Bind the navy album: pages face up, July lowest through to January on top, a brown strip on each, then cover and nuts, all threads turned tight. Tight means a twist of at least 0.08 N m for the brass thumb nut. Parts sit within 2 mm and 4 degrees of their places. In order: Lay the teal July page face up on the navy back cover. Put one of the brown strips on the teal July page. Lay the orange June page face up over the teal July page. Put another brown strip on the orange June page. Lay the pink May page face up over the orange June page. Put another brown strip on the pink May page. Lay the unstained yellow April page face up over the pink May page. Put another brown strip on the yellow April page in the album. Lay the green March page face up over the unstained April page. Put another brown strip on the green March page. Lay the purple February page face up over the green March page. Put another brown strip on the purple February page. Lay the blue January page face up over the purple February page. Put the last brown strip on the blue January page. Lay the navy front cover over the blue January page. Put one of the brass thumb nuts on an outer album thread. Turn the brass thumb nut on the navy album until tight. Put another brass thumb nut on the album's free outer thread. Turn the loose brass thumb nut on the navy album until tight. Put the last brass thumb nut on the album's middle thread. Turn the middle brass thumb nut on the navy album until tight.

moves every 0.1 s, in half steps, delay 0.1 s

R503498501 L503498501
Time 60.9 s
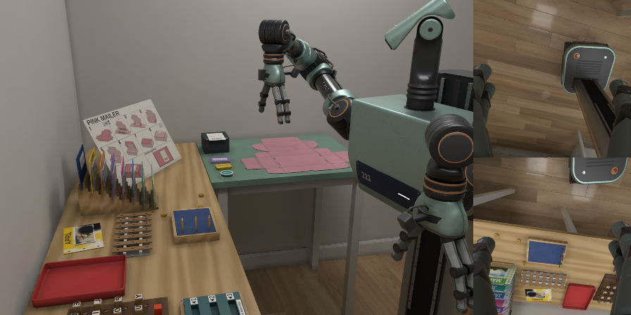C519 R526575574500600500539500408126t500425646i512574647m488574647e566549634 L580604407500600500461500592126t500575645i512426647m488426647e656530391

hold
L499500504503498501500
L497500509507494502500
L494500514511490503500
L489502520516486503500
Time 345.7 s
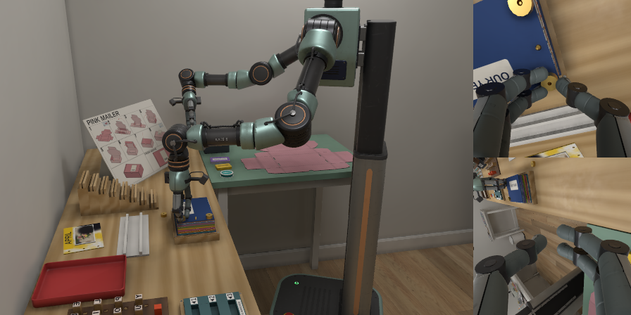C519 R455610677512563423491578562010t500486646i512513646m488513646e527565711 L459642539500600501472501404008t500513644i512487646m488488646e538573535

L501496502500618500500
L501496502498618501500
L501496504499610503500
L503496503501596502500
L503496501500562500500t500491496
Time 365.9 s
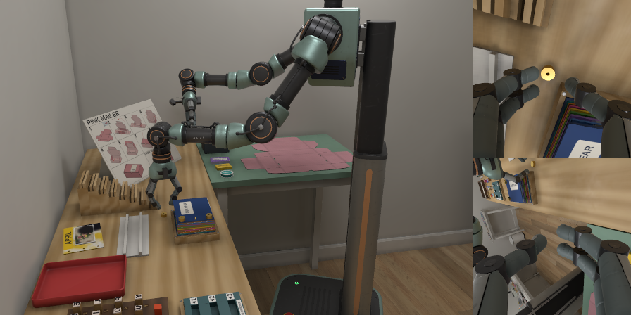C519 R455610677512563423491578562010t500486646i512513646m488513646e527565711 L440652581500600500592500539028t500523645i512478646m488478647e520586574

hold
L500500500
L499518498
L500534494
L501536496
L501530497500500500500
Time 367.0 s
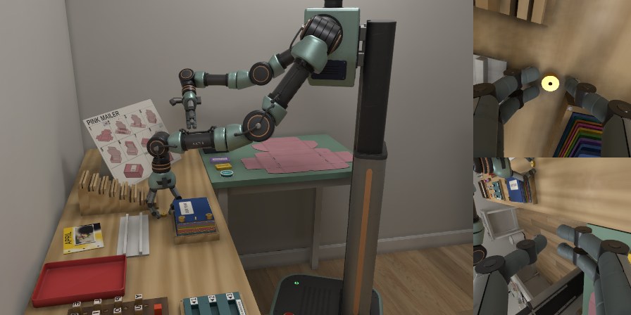C519 R455610677512563423491578562010t500486646i512513646m488513646e527565711 L439660580500600500592500539028t500523645i512478646m488478646e518585576

Li500504500
Lt500495500i500505500m500505500
Lt500495500m500505500
Lt500495500i500505500
Lt500495500i500505500m500505500
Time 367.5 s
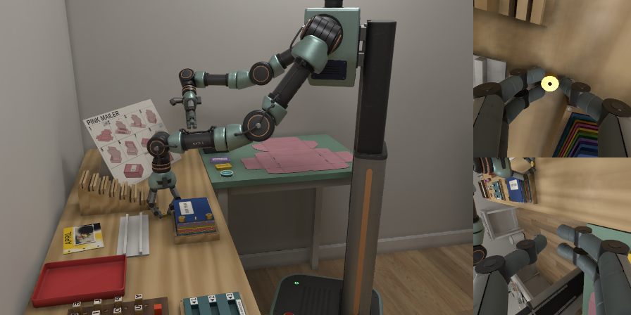C519 R456610677512563423491578562010t500486646i512513646m488513646e527565711 L440660580500600500592500539014t500516645i512485646m488485647e518585576

Lt500495500i500505500m500505500
Lt500499500i500501500m500501500
Lt500496498i500502499m500502499
Lt500493497i500504498m500504498
Lt500490496i500506497m500506497
L502488499
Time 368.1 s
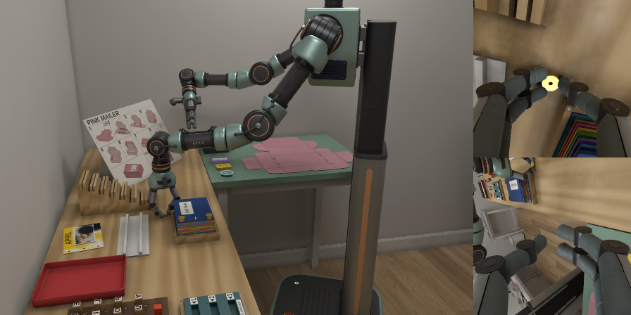C519 R455610677512563423491578562010t500486646i512513646m488513646e527565711 L440660580500600500592500539010t500515645i512487647m488488647e518585576

L504464499500498500500i500506498m500506498
L506432494500492500500
L511404488500482500500
L519390480500466500500
L526388469500448500500
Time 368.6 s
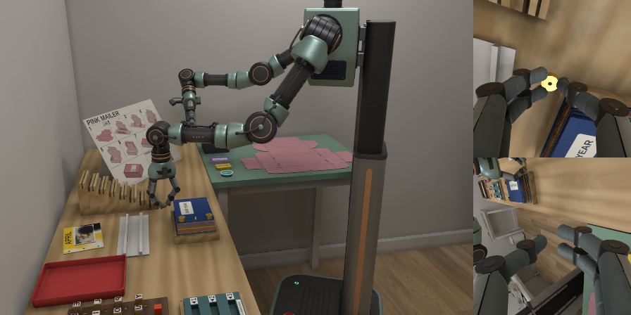C519 R455610677512563423491578562010t500486646i512513646m488513646e527565711 L440648579500600500590500544009t500514645i512487646m488488646e520586572

L535412458500430500500
L542452447501412497500
L548482439501398497500
L551494436499392498500
L552498438500392500500
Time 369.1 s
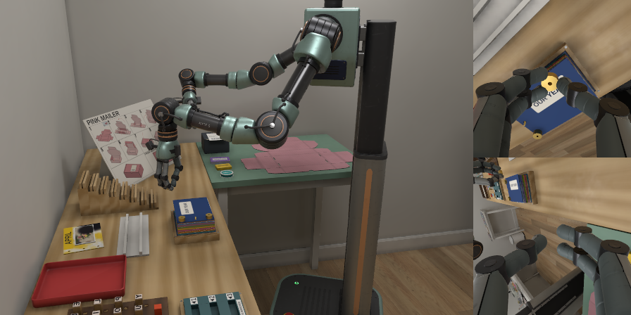C519 R455610677512563423491578562010t500486646i512513646m488513646e527565711 L449630567500600500543500590009t500514645i512487646m488488646e527583554

L552498438500390500500
L551498440500394500500
L550498438500392500500
L549510441502396499500
L545528444502402499500
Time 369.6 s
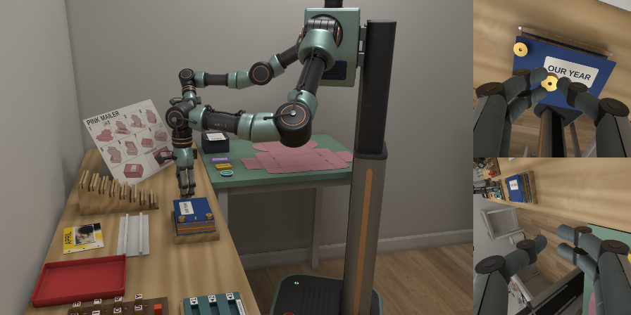C519 R455610677512563423491578562010t500486646i512513646m488513646e527565711 L461630553500600500460500592009t500514645i512487646m488488646e540571532

L536540460499426498500
L523542478499458498500
L510532493500482500500
L504514499
hold
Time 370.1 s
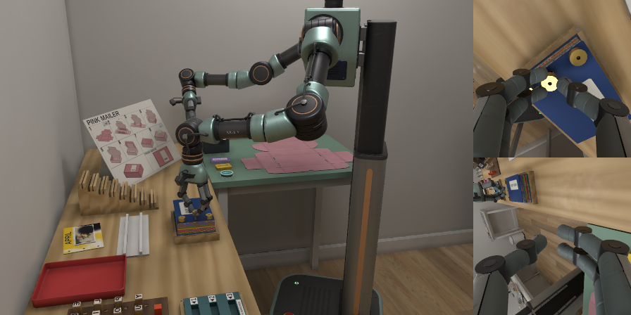C519 R455610677512563423491578562010t500486646i512513646m488513646e527565711 L469639542500600501413500549009t500514645i512487646m488488646e546566526

L504498501
hold
L503498501
L503502501
L503506501
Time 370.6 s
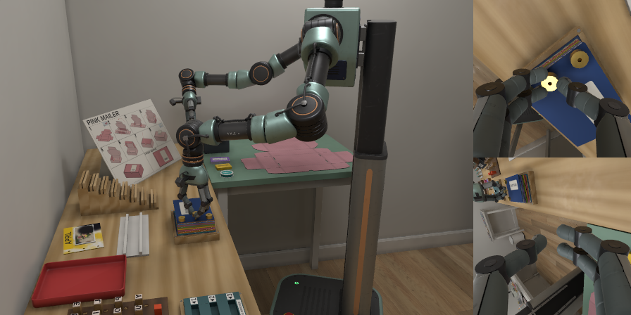C519 R455610677512563423491578562010t500486646i512513646m488513646e527565711 L469640542500600500413500549009t500514645i512487646m488488646e546566526

L503506501
L502504499
L502504499
L503504501
hold
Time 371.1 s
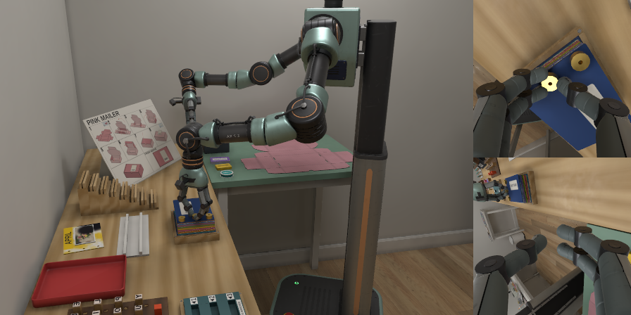C519 R455610677512563423491578562010t500486646i512513646m488513646e527565711 L469642542500600501413500549009t500514645i512488646m488488646e546568528

L503496501
hold
hold
hold
hold
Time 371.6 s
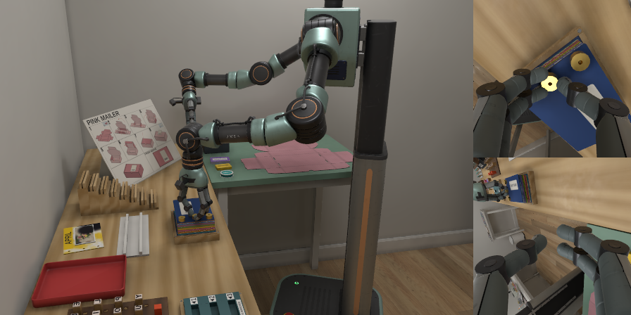C519 R455610677512563423491578562010t500486646i512513646m488513646e527565711 L469642542500600500413500549009t500514645i512488646m488488646e546568528

hold
L503498501500518500500t500491496i500508497m500507497
L504498501500542500500t500488495i500510496m500510496
L504498501498576501500t500487495
L504498501499602503500i500510496
L504498501501616502500
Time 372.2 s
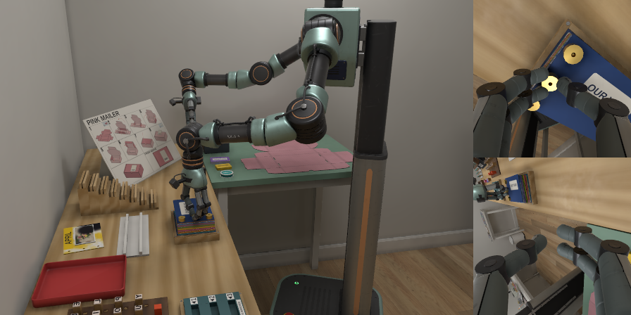C519 R455610677512563423491578562010t500486646i512513646m488513646e527565711 L469642542500600500430500572008t500514645i512488646m488489646e546568528

L504498501500618500500
L504498501500622500500t500487494
L506498500500620500500
L506498498500622500500
L506498498500622500500
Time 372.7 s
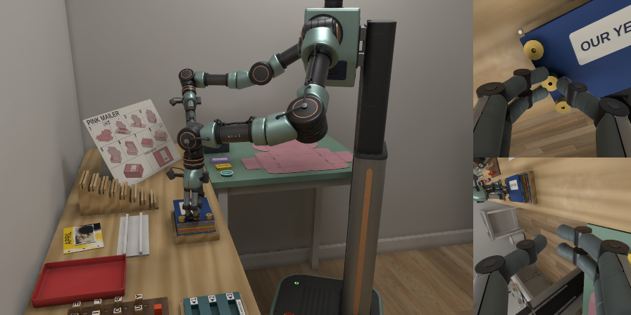C519 R455610677512563423491578562010t500486646i512513646m488513646e527565711 L469642542500600500527500596008t500513645i512488646m488489646e546568527

L504498499500618500500
L503498497501620502500
L503498497501620502500
L503498497500620500500
L501498497498618501500
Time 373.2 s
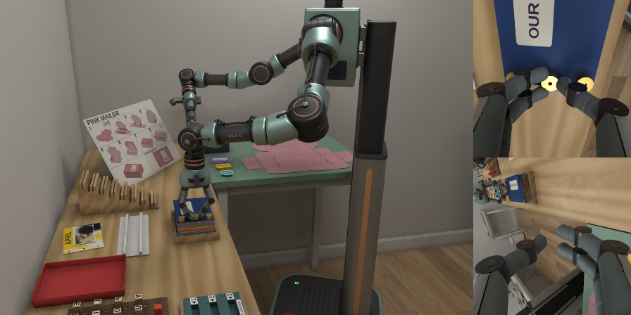C519 R455610677512563423491578562010t500486646i512513646m488513646e527565711 L470642542500600500599500512008t500513645i512488646m488489646e547567527

L501498497500620500500
L501498497500620500500
L501498497500618500500
L499498498501622502500
L500498500501620502500
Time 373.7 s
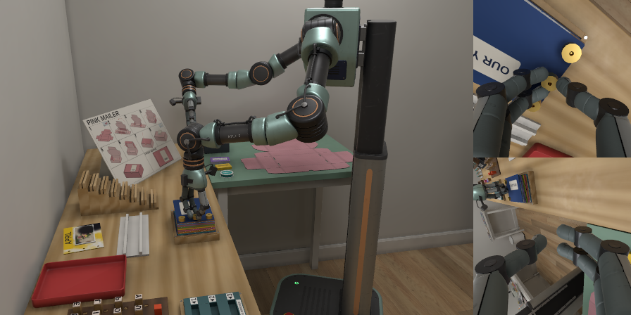C519 R455610677512563423491578562010t500486646i512513646m488513646e527565711 L470642541500600500567500425008t500513645i512488646m488489646e546567527

L500498500498620501500
L500498500498620501500
L501498502500620500500
L501498502500620500500
L501498502500620500500
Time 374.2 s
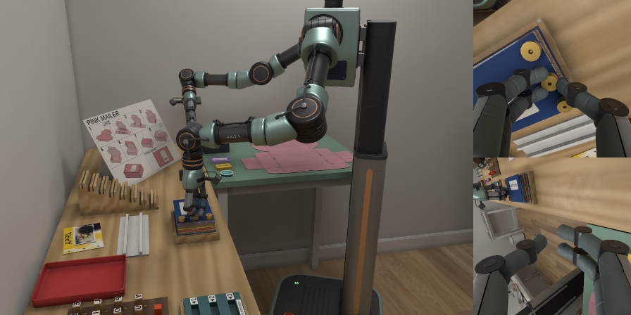C519 R455610677512563423491578562010t500486646i512513646m488513646e527565711 L469642541500600500466500406008t500513645i512488646m488489646e546568527

L501498502501618502500
L503498503501620502500
L503498503500604500500
L503498501500586500500
L503498501500552500500
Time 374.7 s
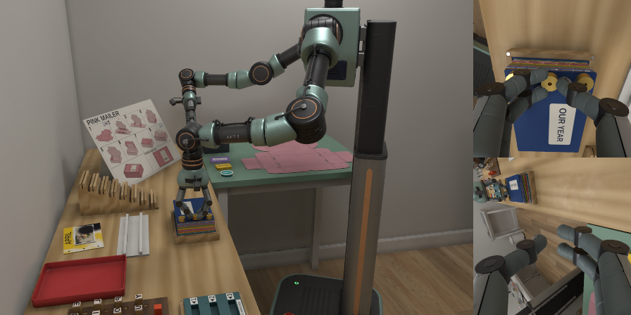C519 R455610677512563423491578562010t500486646i512513646m488513646e527565711 L469642542501600500401501488008t500513645i512488646m488489646e546568528

L503498501499522503500
hold
L502496499500500500500
hold
hold
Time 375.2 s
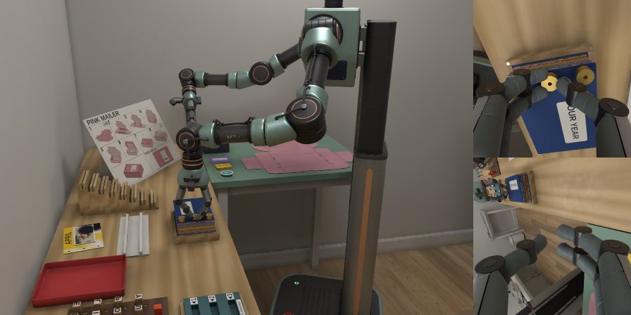C519 R455610677512563423491578562010t500486646i512513646m488513646e527565711 L469642542500600500400500504008t500513645i512488646m488489646e546569528

L504496499501476502500t500490496m500508497
L504494499501450502500t500496499i500504499m500504499
L504492499500420500500t500501500i500499500m500499500
L504490499500398500500t500502500i500498500m500498500
L504488499500386500500t500503500i500497500m500497500
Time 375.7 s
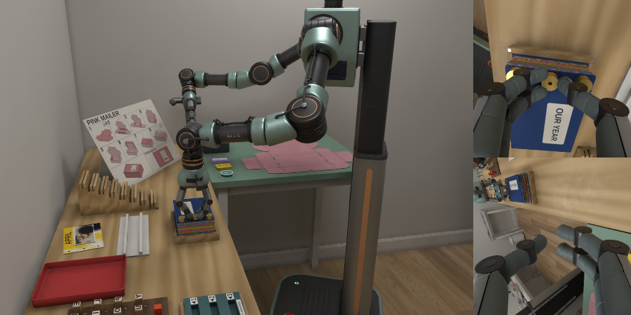C519 R455610677512563423491578562010t500486646i512513646m488513646e527565711 L469642541500600500407500463011t500515646i512487646m488487647e546568527

L504490499500386500500t500503499i500496499m500498499
L504494499499384498500i500497500
L504496501499380498500m500498500
L505498503500380500500t500501500m500498500
L507498502500382500500t500501501i500499501
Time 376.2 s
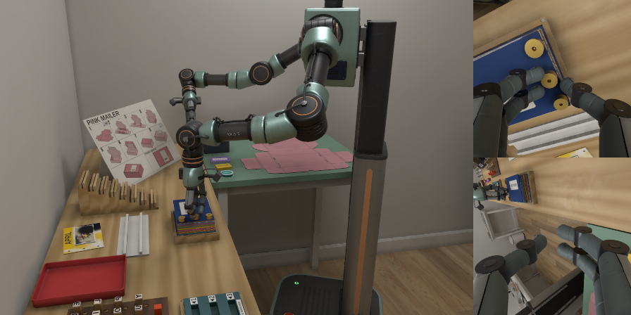C519 R455610677512563423491578562010t500486646i512513646m488513646e527565711 L469640541500600500475500403017t500518645i512483646m488484646e546566526

L506496500500384500500i500499500
L504496501500382500500i500499500m500499500
L503498503500380500500
L504498505500380500500
L503496503500378500500
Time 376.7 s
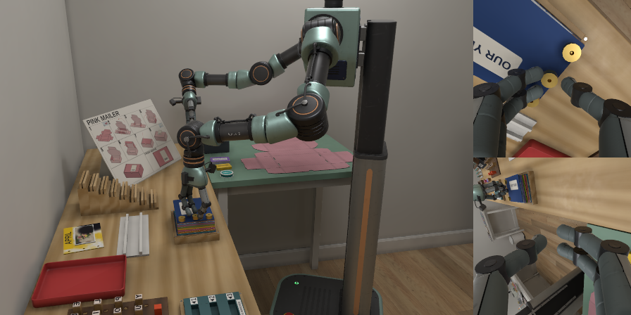C519 R455610677512563423491578562010t500486646i512513646m488513646e527565711 L470641541500600500579500438020t500519646i512482646m488482646e546566526

L505496503500380500500
L503496503500378500500
L503498503500380500500
L501498504500378500500
L501498504500376500500
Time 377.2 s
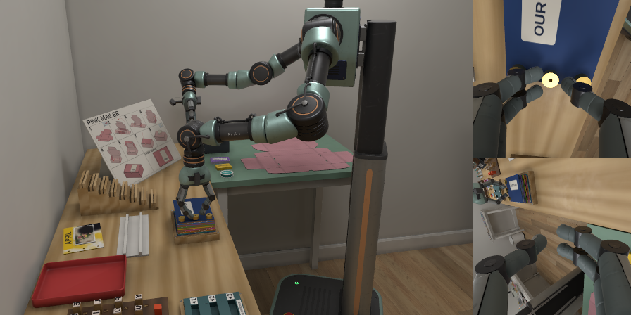C519 R455610677512563423491578562010t500486646i512513646m488513646e527565711 L470641542500600500592500540020t500519646i512482646m488482646e546566526

L501496504500376500500
L501496502500380500500
L501496502500378500500
L501498502500380500500
L502498499500380500500
